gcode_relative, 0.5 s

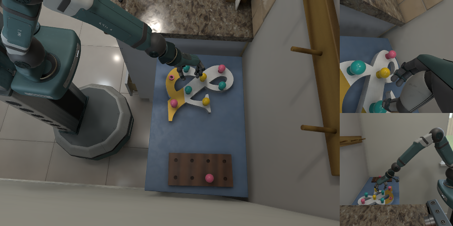R 648 65 103, 17 -23 -96, 90 43 5, 38, tips 15 20 124, 24 73 125, 6 74 126. Base. Camera 633 -366 895, -5 31 -95, 99 16 0

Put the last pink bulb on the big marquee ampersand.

G91 G1 X33.5 Y-103.9 Z-2.7 A-8.6 B-5.7 C-0.2 S39.1
